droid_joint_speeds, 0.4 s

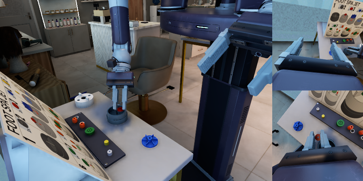R joints -13 44 55 80 137 39 0, 434 -6 938, 36 52 -78, 83 -56 1, 21. L joints 49 -10 60 124 125 47 10, 351 316 1149, 77 -4 -64, -1 -100 5, 94. Torso joints 904. Base. Camera 638 500 1281, -42 -78 -46, -87 50 -5

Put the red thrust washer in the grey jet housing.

[0.38, -0.01, 0.11, 0.06, -0.13, 0.10, -0.18, 0.85, 0.00, 0.00, 0.00, 0.00, 0.00, 0.00, 0.00, 0.00, 0.000, 0.000, 0.000, 0.000]
